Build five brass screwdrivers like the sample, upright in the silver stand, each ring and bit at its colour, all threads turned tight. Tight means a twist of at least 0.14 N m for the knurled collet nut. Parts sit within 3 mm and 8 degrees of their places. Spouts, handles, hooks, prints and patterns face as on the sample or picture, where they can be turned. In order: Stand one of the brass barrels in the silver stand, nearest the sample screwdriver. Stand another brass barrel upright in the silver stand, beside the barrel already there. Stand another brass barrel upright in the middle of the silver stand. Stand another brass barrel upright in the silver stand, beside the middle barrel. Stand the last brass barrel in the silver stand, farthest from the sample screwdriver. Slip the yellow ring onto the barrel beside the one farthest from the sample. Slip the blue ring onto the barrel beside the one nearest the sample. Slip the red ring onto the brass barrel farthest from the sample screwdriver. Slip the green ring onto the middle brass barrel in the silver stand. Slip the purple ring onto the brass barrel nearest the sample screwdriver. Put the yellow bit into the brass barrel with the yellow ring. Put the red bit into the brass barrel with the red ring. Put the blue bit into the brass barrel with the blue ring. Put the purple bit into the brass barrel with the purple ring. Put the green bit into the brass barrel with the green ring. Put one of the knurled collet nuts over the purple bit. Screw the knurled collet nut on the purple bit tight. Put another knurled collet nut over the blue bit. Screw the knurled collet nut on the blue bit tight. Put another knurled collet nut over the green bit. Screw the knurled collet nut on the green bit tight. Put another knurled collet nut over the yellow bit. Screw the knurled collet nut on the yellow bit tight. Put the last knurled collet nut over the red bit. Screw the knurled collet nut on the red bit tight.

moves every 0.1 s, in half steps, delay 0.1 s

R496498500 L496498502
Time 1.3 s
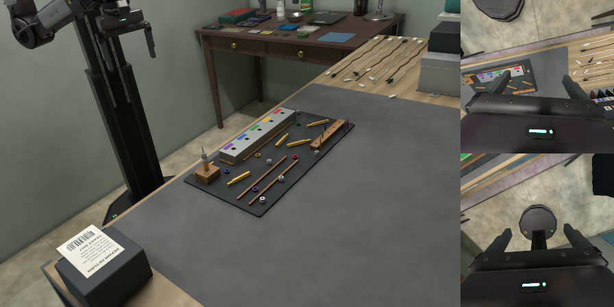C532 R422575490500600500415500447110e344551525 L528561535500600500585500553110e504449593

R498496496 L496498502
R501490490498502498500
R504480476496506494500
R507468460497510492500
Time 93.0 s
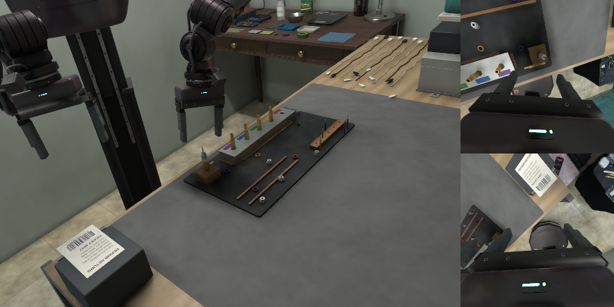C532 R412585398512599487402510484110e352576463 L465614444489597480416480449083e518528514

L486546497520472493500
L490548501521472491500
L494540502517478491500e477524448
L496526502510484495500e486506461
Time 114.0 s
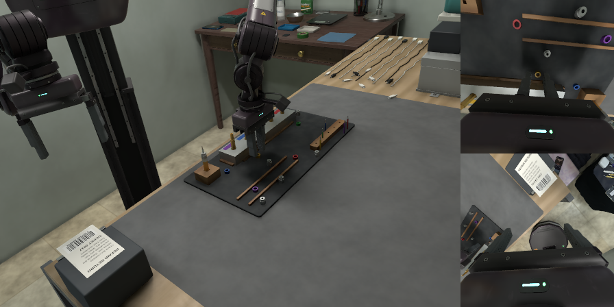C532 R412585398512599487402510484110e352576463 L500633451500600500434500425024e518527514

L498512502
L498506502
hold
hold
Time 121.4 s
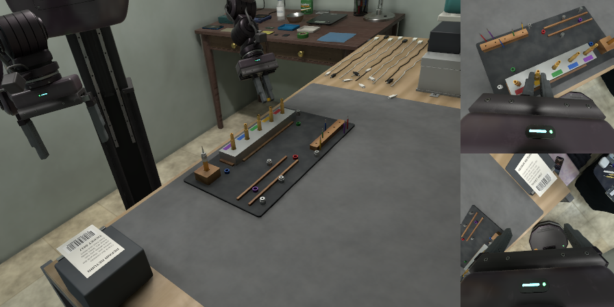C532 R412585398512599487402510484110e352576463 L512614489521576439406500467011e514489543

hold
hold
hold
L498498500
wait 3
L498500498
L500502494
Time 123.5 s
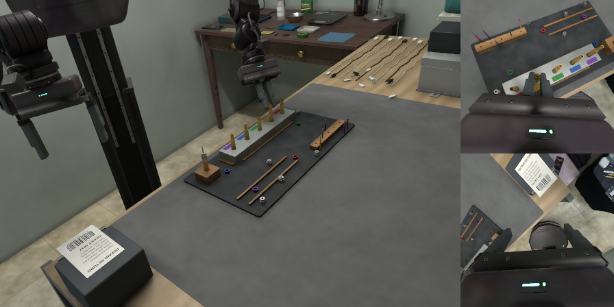C532 R412585398512599487402510484110e352576463 L512618485520580444406500467011e515491543

L503498492516500505500
L503498490516500505500
L503498488520500507500
L503498486523500510500
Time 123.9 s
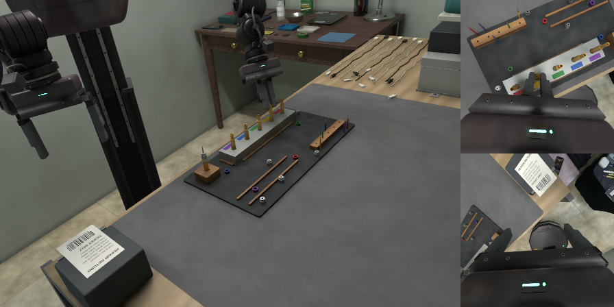C532 R412585399512599487402510484110e352576463 L513618485515589457406500467011e513487544

L503500486527500510500
L501500488529500510500
L501500488529500512500
L501500488529500512500
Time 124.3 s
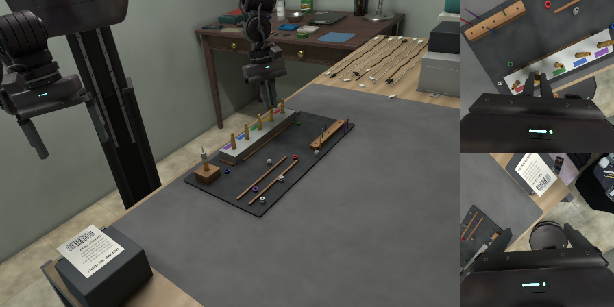C532 R412585398512599487402510484110e352576463 L513618484508598479406500467011e514488544

L501500490527500510500
L499500492522500507500
L498502496512500505500
L496502500
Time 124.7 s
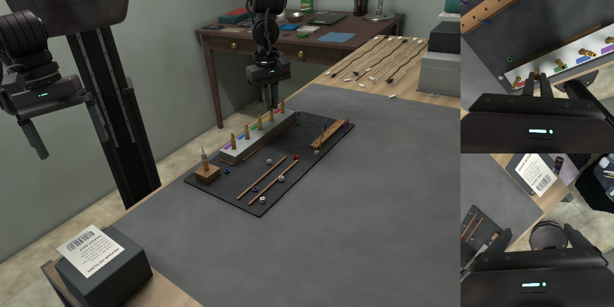C532 R412585398512599487402510484110e352576463 L513618484500600500406500467011e517497539

L496504504
L498506504
L498508502
L498508502
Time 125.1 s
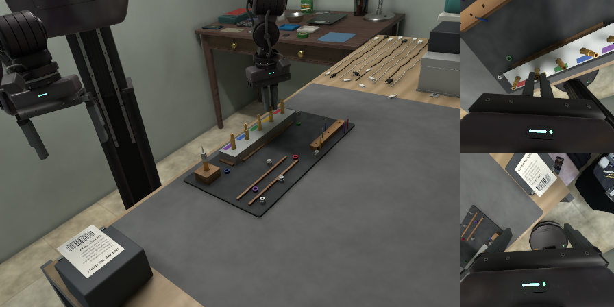C532 R412585398512599487402510484110e352576463 L513620485500600500406500467011e517498539

L498506502
hold
hold
hold
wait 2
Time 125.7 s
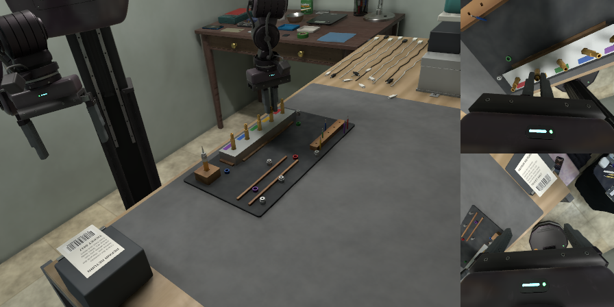C532 R412585398512599487402510484110e352576463 L513621485500600500406500467011e518499538

L496500502
hold
L498498502
hold
hold
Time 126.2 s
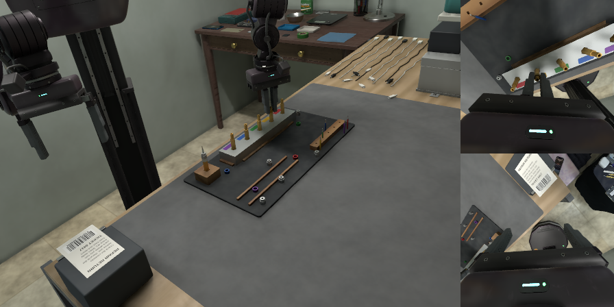C532 R412585398512599487402510484110e352576463 L513621485500600500406500467011e518499538

L498498502500500500510
hold
hold
hold
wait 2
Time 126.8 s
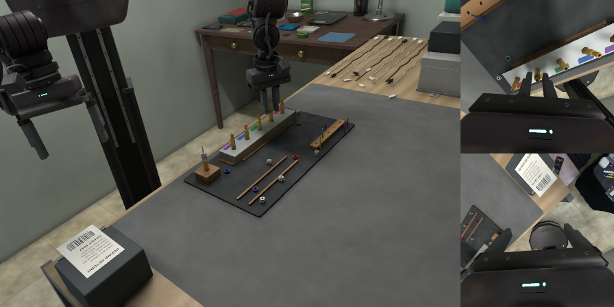C532 R412585398512599487402510484110e352576463 L513621485500600500406500467021e518498538

L498496500
L498488500
L496478500500502500500
L494470498500508500500
L491466491500516500500
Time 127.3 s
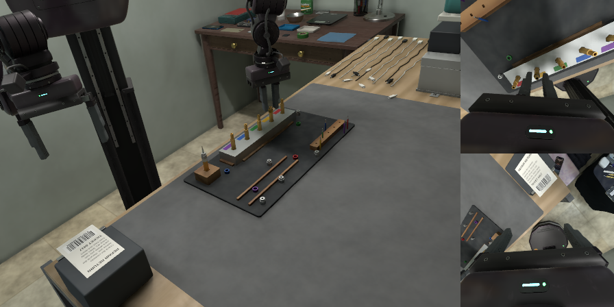C532 R412585398512599487402510484110e352576463 L512618485500600500405500468021e517497539

L481474479500526500500
L474482466500532500503
L465486452500534500500
L458488439500536498500
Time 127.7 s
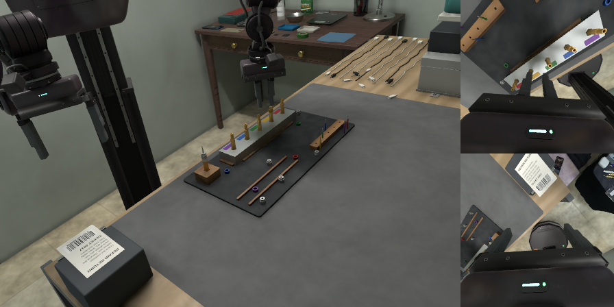C532 R412585398512599487402510484110e352576463 L508613479500600500401500488021e517498539

L448490429500536498500
L445492422500536500500
L443498420500534500500e507572426
L443506420500534500500
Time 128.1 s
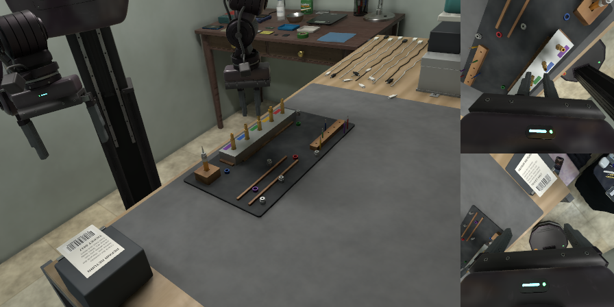C532 R412585398512599487402510484110e352576463 L497611463500600500401500516024e520511529

L445512420500536500500
L447522426500536500500e488554413
L452534435500534500500e485540419
L459542445498534500500e480536431
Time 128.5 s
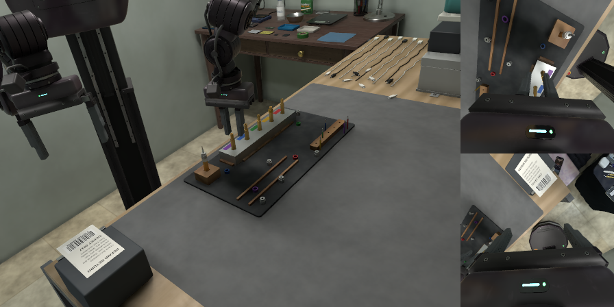C532 R412585398512599487402510484110e352576463 L486615445500600500410500543024e519525510

L468552460498534500500
L478554473498530500500
L489542485500520498500
L494526496500512498500
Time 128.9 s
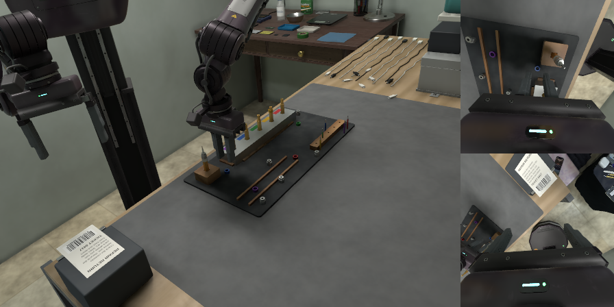C532 R412585398512599487402510484110e352576463 L480627437500600500422500563024e515533498

L496512500
hold
hold
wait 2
L498504500
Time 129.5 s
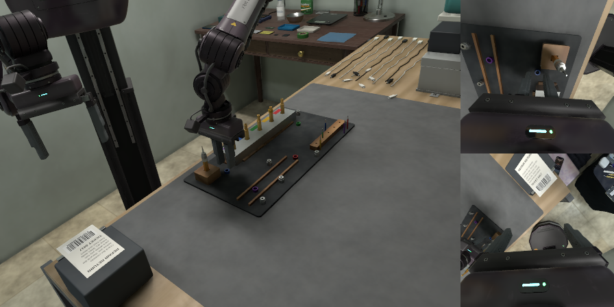C532 R412585398512599487402510484110e352576463 L480629437500600500424500565024e513534497

L498512502
L496518502
L496520502
L498518502
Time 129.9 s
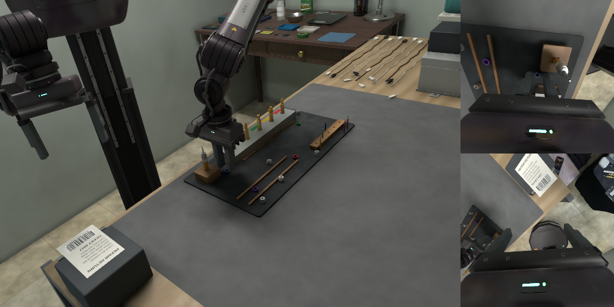C532 R412585398512599487402510484110e352576463 L479633436500600500424500565024e513535496

L498514502
hold
hold
L498498500500502502476
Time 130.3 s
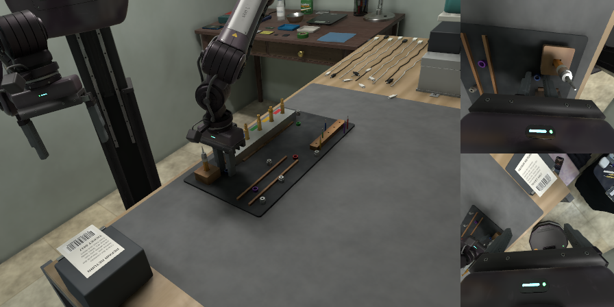C532 R412585398512599487402510484110e352576463 L479635437500600500424500565024e512537496

hold
hold
hold
hold
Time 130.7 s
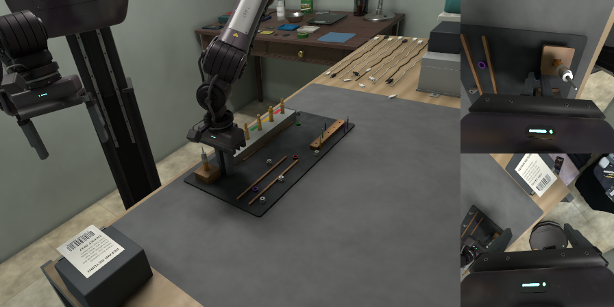C532 R412585398512599487402510484110e352576463 L479635436499600500425499566012e512536496

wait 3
L498486502498498500500
L500468504496498502500
L503444512489500509500
L509424521483500515500
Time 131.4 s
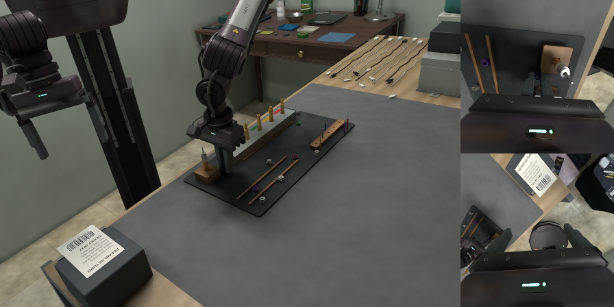C532 R412585398512599487402510484110e352576463 L479632437499600498424500565012e513535498

L518420537479500519500
L525426554477500523500
L532442566474500524500
L537460573473500522500
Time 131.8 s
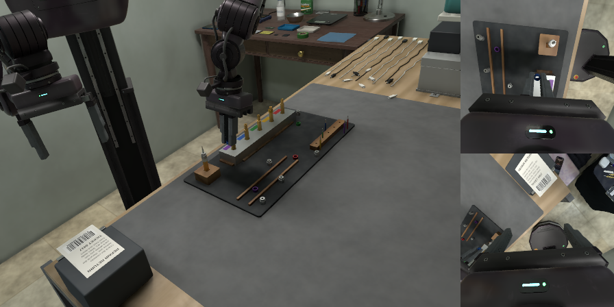C532 R412585398512599487402510484110e352576463 L484616444485598483424500565012e520519519

L539478575472500524500
L538492571472500524500
L532506556473500522500
L525516542473500520500
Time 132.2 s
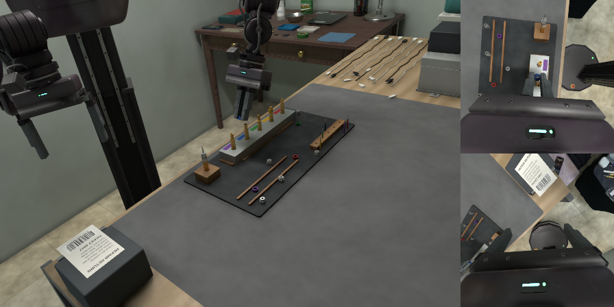C532 R412585398512599487402510484110e352576463 L492611460468588464424499565012e517497540

L514518527479500517500
L505512514487500509500
hold
hold
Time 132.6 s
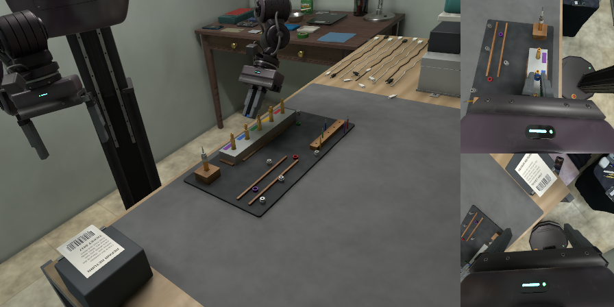C532 R412585398512599487402510484110e352576463 L496614467458577452425500566012e516495541

L496500500500500500500
hold
hold
L498498502
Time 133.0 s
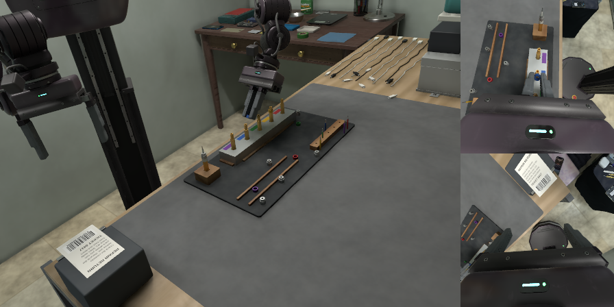C532 R412585398512599487402510484110e352576463 L496614466458576451424500566012e516495541

hold
hold
L496500500
L494502498
L492504495
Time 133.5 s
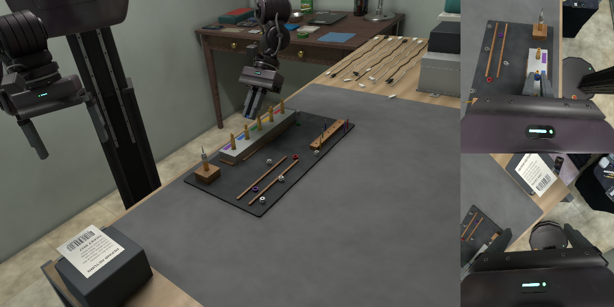C532 R412585398512599487402510484110e352576463 L496614466458576451424500566012e516495541

L492504494
L492502494
L492504495
L492504495
